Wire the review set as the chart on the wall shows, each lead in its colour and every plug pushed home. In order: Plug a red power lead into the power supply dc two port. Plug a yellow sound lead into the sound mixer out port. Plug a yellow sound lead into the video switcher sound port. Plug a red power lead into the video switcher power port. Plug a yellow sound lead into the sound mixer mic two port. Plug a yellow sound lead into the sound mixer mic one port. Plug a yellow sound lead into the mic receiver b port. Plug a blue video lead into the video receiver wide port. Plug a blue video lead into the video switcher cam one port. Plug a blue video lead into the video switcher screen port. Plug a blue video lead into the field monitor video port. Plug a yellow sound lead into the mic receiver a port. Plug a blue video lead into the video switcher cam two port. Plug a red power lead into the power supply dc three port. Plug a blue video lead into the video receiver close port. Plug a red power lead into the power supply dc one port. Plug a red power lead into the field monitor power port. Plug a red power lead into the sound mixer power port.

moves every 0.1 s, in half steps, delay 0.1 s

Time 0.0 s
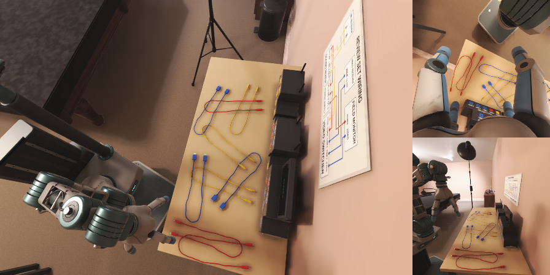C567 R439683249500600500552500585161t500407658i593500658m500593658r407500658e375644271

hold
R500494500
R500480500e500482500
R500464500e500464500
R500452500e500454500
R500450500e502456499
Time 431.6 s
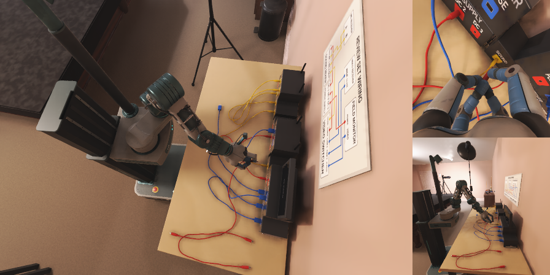C567 R532753323561579491484500401001t500491658i532500658m500510657r508500643e457644352

R535512531497508495500
R528512531499506496500
R524512532
R518512532
R514512531
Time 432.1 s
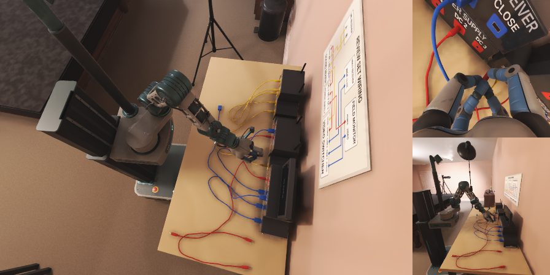C567 R540756331563577488480500402001t500491658i532500658m500510657r508500643e462647357

R511510532
R511510532
R511512532
R512512531
R511510528
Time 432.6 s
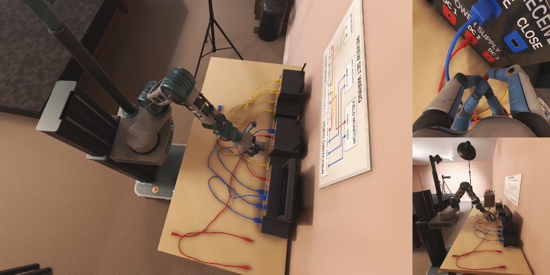C567 R543759339563577487480500402001t500491658i532500658m500510657r508500643e465649362

R509508526500498500500
R506506516
R504504509e497510510
Re494508507
R499500504
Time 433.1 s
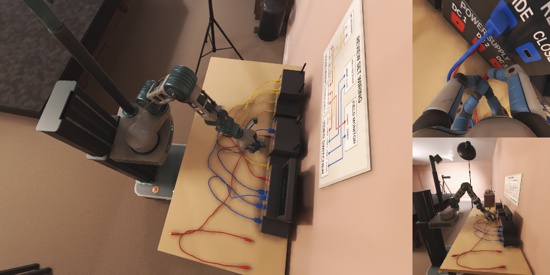C567 R544760343563577488481500402001t500491658i532500658m500510657r508500643e465651364

hold
hold
hold
hold
hold
R505498497499500502500
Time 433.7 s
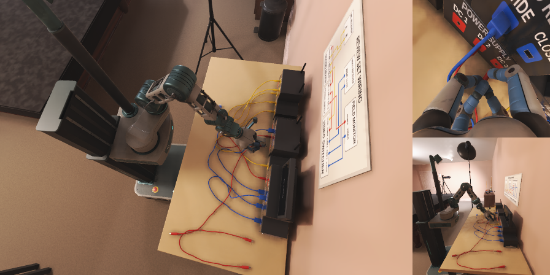C567 R544760343563577488481500402001t500491658i532500658m500510657r508500643e465651364

R511496497501500504500
R514496496
R511496497499500502500
R507498498499500502500
hold
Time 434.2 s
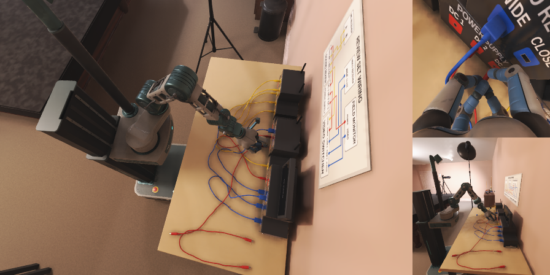C567 R547760343561578488481500402001t500491658i532500658m500510657r508500643e467651364

hold
hold
hold
R502498499
hold
R504498499
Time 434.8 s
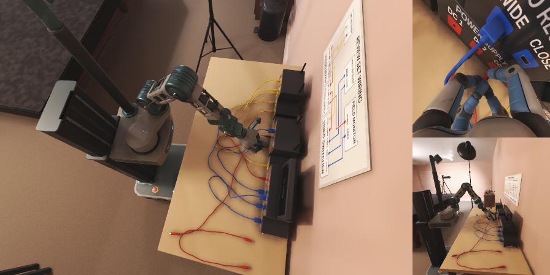C567 R547760342561578488481500402001t500491658i532500658m500510657r508500643e467651364

R505500497
R507500498
R507500498
hold
Rt500500499
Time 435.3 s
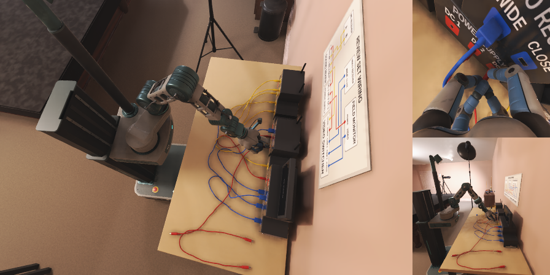C567 R548760342561579488481500402001t500491658i531500658m500510657r508500643e468651364

Rt500500498
Rt500499498
Rt500501498m500492496
Rt500503499
Rt500506499m500492495
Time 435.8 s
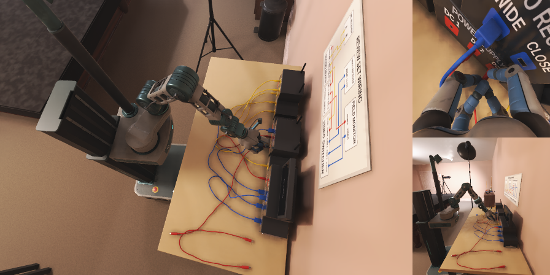C567 R548760342561578488481500402002t500488657i531500658m500509657r509500643e468651364

hold
Rt500502500m500495497
R500502500499500496500t500502500m500491495
R500502500496500491500m500487493
R501504498494500486500t500504499m500486492
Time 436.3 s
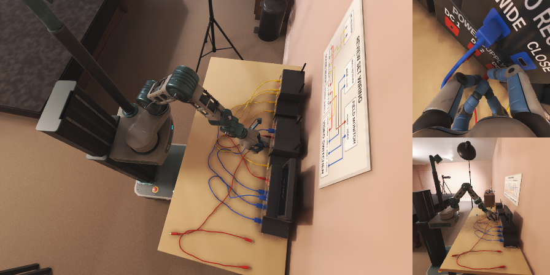C567 R548760342563576488481500402001t500489659i531500658m500509657r509500642e467651364

R501504496492502483500t500504497m500485491
R503504497494502484500t500505496
R504502499497500489500
hold
hold
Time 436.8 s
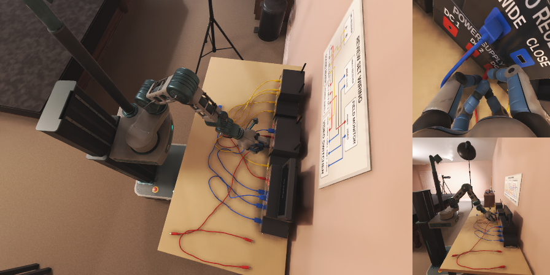C567 R549760342571569484480498402000t500489657i531500658m500507656r510500641e467654364

hold
R504500499
R509500498
R513500498
R515498498
R516496496
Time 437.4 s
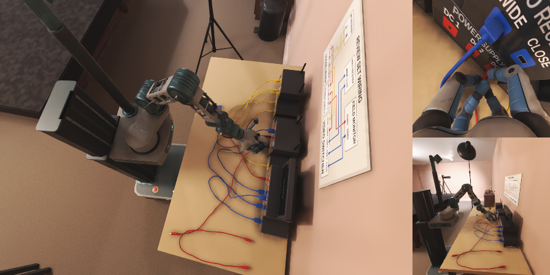C567 R549761342571569485481498402000t500489657i531500658m500507655r511500641e468654364

R518496495t500502500m500497499
R519496493t500503500m500496498
R519496493t500505500m500494498
R519498493t500506499m500492496
R516500496t500507498m500489495
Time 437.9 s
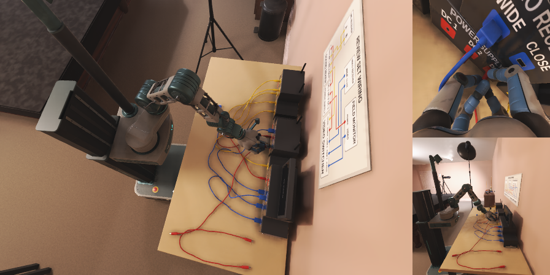C567 R551761341571569485481498402000t500490659i531500658m500508656r510500641e469655363

Rt500507496m500487493
R518498497
R517496499
R517496499
Rt500500499m500497498
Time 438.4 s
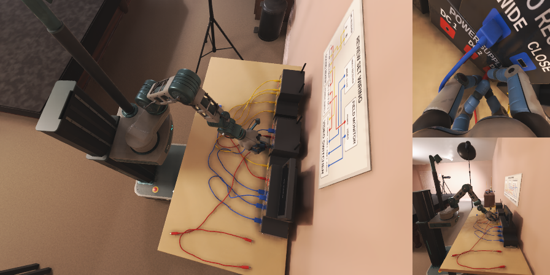C567 R551761341570569485481498402000t500490658i531500658m500507656r511500641e469655363

R518496497499500496500t500500498m500495497
Rt500501497m500493495
Rt500503497m500492494
Rt500491498m500507500r500500501
Rm500507500r499500500
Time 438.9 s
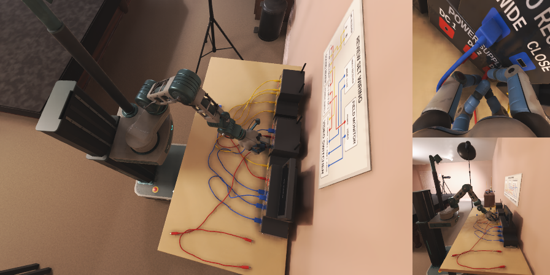C567 R551761341571569484481498402000t500488657i531500657m500507654r512500640e469655363

Rt500490498r499500501
Rt500493501i506500502m500507499
Rt500499502i511500504m500509502
Rt500502503i514500504m500506502
Rt500504502i516500504
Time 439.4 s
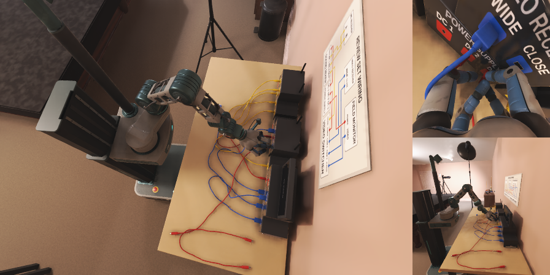C567 R553760341572568484480498402023t500477657i525500656m500519655r511500641e470655363

Rm500500501
Ri516500504
hold
Ri516500504
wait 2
R504496501
R499492502
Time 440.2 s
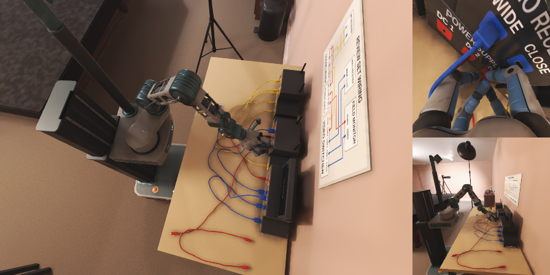C567 R552760341572568484480498402021t500480658i527500656m500520657r511500640e469655363

R492486500i516500504
R484480497
R473472492499500502500
R462466487501498504500i505500502
R451458484501494511500i494500500
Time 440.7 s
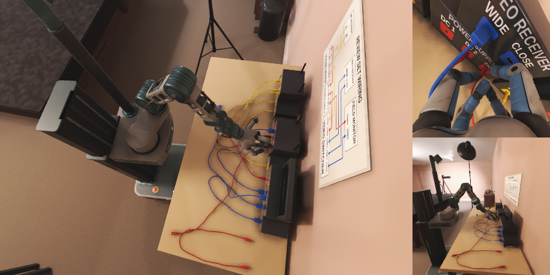C567 R547754340571569485481498402021t500481658i542500660m500520657r511500641e463649363

R441452481503490520500i490500498
R430446484504484530500i491500498
R423446494503478538500t500500499
R435460508500476535500
R466482509500484521500
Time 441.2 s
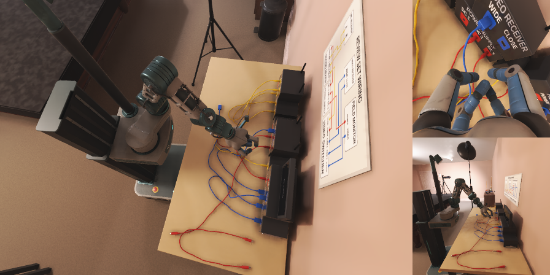C567 R529742338554584495497496400021t500481657i531500658m500520657r511500641e448637365

Rt500499500
hold
R500500500m500500501
hold
R481492509497490510500
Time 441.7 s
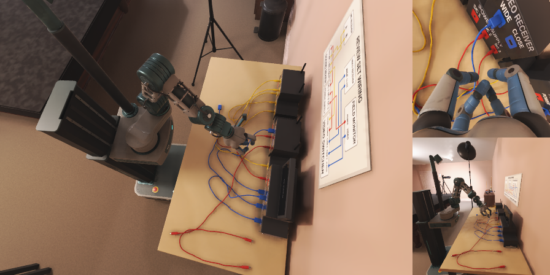C567 R527742338551586496499496400022t500480657i531500658m500520658r511500641e448637365

R455484520496478522500
R437482546490460533500
R431488574487446538500
R433496595486436540500
R436504604489430538500
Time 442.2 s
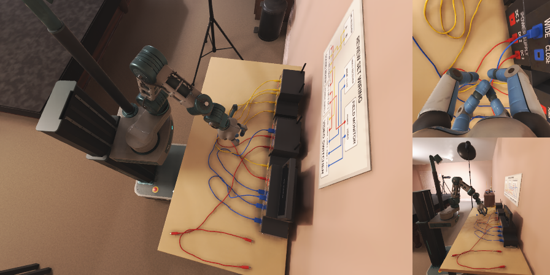C567 R512739353527596503538492408022t500480657i531500658m500520658r511500641e441633373

R443512608488428534500
R449520612488430528500
R456528616488432521500
R464534617485434514500
R473534609486440511500
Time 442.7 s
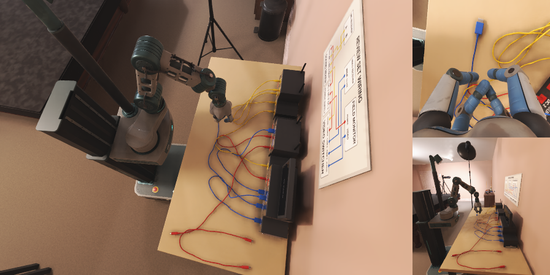C567 R499745382503600499586497449022t500480657i531500658m500520658r511500641e441634384

R476530595489448509500
R484524570491460508500e507518542
R488518547494474505500
R492508527498486501500
hold
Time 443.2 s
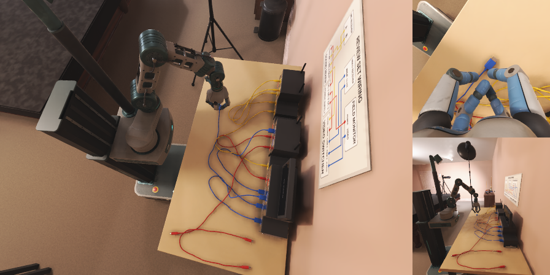C567 R494750399499600492598500480022t500480657i531500658m500520658r511500641e442638394

R500500500
R500500500502500501500
hold
hold
Rt500504500i506500499m500497499r496500502
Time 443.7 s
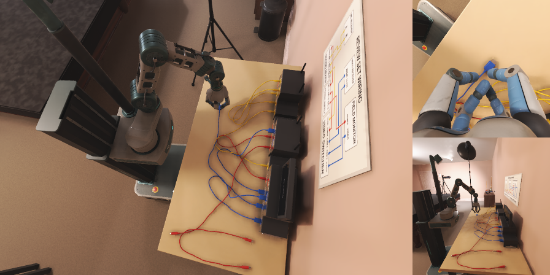C567 R495750399499600493598500480022t500480657i531500658m500520658r511500641e442638394

Ri508500499m500496499
Ri509500500m500496500
Ri511500500
Rt500501500i509500500
hold
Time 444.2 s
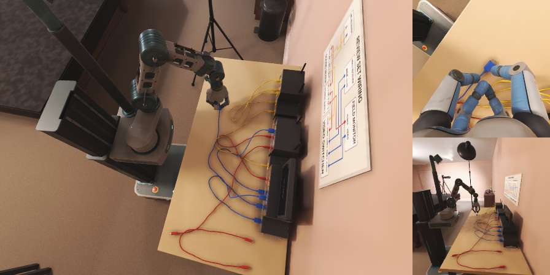C567 R495750399499600493598500480013t500484657i544500657m500516658r507500643e442638394

Ri503500500
hold
hold
R502514499500494500500
R504530499500488500500
R506538500500486500500
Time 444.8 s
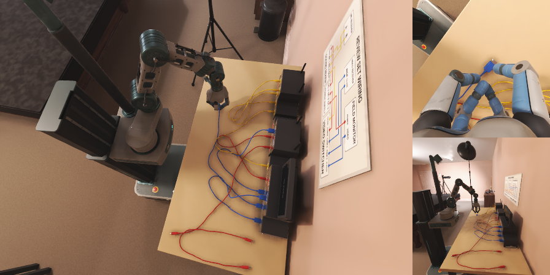C567 R495753399499600493599500484013t500484657i547500657m500516658r507500643e444639394

R504534501498488499500
R502528501
R502520501500498500500
R500514500
R501510502
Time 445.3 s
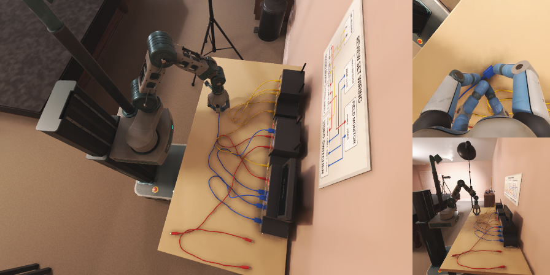C567 R496760399499600492599500489013t500484657i547500657m500516658r507500643e449642395

R499508504
R501506504
Ri501500501
R500502500
Ri501500501
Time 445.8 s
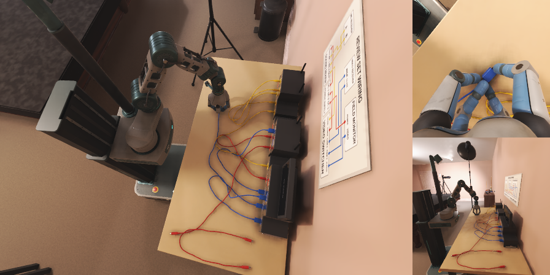C567 R496761400499600492599500489013t500484657i548500658m500516658r507500643e450642395

hold
Rt500505500i501500500m500495499
Ri498500499
Rt500505500i497500499m500495499
Ri496500499m500494498
